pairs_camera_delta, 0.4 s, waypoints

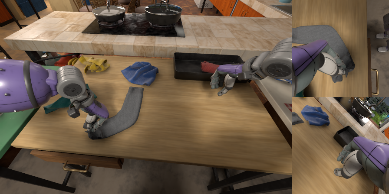R 277 -30 496, 0 66 75, -20 -73 65, 22, tips 15 28 124, 21 65 125, 4 65 125, -13 66 122. L -206 121 497, -46 75 47, -75 -4 -66, 0, tips 14 -37 126, 22 -49 125, 4 -51 126, -13 -47 122. Base. Head 0 49. Camera 1305, 0 -66 -75

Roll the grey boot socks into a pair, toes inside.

R: position x=+0 y=+0 z=+0 grip=+1 thumb thumb_x=+0 thumb_y=+0 thumb_z=+0 index index_x=+0 index_y=+1 index_z=+0 middle middle_x=+0 middle_y=+0 middle_z=+0 ring ring_x=+0 ring_y=+0 ring_z=+0 | L: position x=+5 y=-3 z=+0 rotation rx=-1.4 ry=-2.1 rz=+1.9 thumb thumb_x=+3 thumb_y=-21 thumb_z=-7 index index_x=-2 index_y=+10 index_z=-4 middle middle_x=+0 middle_y=+6 middle_z=-3 | base forward=+0 left=+0 turn_left=+0.0 | head pan=+0.1 tilt=+0.0
